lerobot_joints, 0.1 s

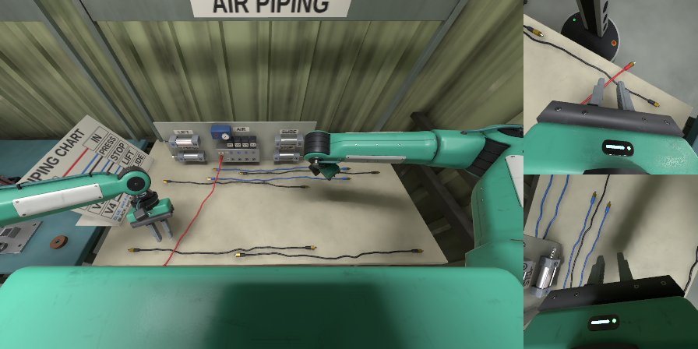R joints 83 42 -101 118 -122 101 -42, 529 -241 166, 24 -43 -87, -87 -49 1, 24. L joints 71 74 -100 125 98 -80 -114, 311 322 108, -47 -17 -87, -33 94 -1, 24. Torso joints 768. Base. Head 0 53. Camera 129 1 690, 60 0 -80, 0 -100 0
{"right_j1.pos": 83.2, "right_j2.pos": 41.6, "right_j3.pos": -101.3, "right_j4.pos": 117.5, "right_j5.pos": -121.6, "right_j6.pos": 100.9, "right_j7.pos": -42.0, "right_grip.pos": 22, "left_j1.pos": 70.8, "left_j2.pos": 74.0, "left_j3.pos": -99.9, "left_j4.pos": 124.6, "left_j5.pos": 97.8, "left_j6.pos": -80.1, "left_j7.pos": -113.5, "left_grip.pos": 21, "t1.pos": 767.7, "forward.pos": 0.0, "left.pos": 0.0, "turn_left.pos": 0.0, "pan.pos": 0.1, "tilt.pos": 53.0}

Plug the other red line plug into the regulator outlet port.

{"right_j1.pos": 83.2, "right_j2.pos": 41.6, "right_j3.pos": -101.3, "right_j4.pos": 117.5, "right_j5.pos": -121.6, "right_j6.pos": 100.9, "right_j7.pos": -42.0, "right_grip.pos": 22, "left_j1.pos": 69.7, "left_j2.pos": 73.9, "left_j3.pos": -101.0, "left_j4.pos": 126.8, "left_j5.pos": 93.8, "left_j6.pos": -82.8, "left_j7.pos": -119.7, "left_grip.pos": 21, "t1.pos": 767.6, "forward.pos": 0.0, "left.pos": 0.0, "turn_left.pos": 0.0, "pan.pos": 0.2, "tilt.pos": 53.1}
